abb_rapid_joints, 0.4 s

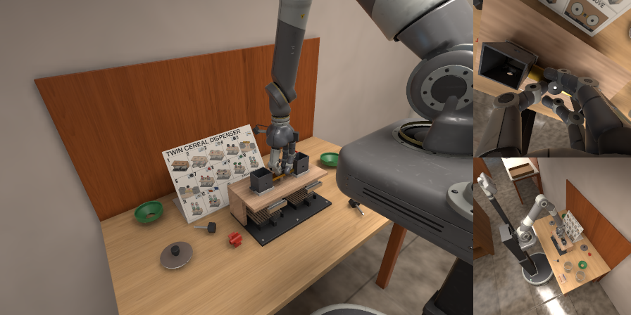R joints -8 39 -9 124 12 20 45, 487 5 202, 0 0 -100, 42 -91 1, 25, tips 0 -19 174, 30 -6 172, 0 29 179, -30 -10 171. Torso joints 920. Base. Camera -93 524 678, 76 -44 -48, -54 -84 -8
MoveAbsJ [-8.5,39.2,-8.5,124.2,12.4,20.2,44.9], vmax, fine, tool0;
g_MoveTo 24.9;
Set_thumb [0.0,-19.5,174.2];
Set_index [30.3,-6.3,171.8];
Set_middle [0.0,28.7,178.8];
Set_ring [-30.3,-9.9,171.1];
Set_torso [920.2];
Set_base [0.0,0.0,0.0];

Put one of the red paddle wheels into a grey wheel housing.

MoveAbsJ [-18.0,40.9,-19.1,123.5,30.7,23.9,74.8], vmax, fine, tool0;
g_MoveTo 9.9;
Set_thumb [0.0,1.3,164.9];
Set_index [30.3,-6.9,171.8];
Set_middle [0.0,-0.3,169.8];
Set_ring [-30.3,-10.0,171.1];
Set_base [-0.1,0.0,0.0];
